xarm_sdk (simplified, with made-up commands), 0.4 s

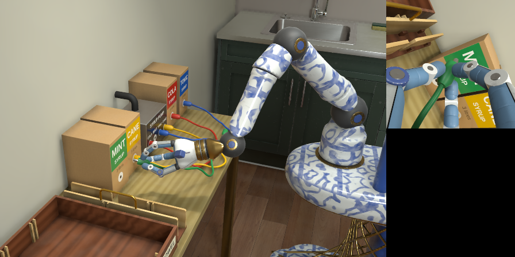R 615 363 155, 94 24 -25, 34 -81 48, 14, tips 0 -16 145, 9 5 145, -16 10 146. Camera 213 1365 838, 23 -85 -47, -96 -27 2
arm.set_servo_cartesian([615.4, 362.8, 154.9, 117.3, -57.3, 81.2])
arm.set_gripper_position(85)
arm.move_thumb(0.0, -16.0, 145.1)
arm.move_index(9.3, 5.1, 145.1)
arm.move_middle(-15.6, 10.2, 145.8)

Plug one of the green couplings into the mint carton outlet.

arm.set_servo_cartesian([654.4, 331.3, 85.4, 135.5, -50.8, 49.1])
arm.set_gripper_position(0)
arm.move_thumb(0.0, -3.2, 138.4)
arm.move_index(-3.8, -2.9, 137.1)
arm.move_middle(0.4, -2.7, 135.8)
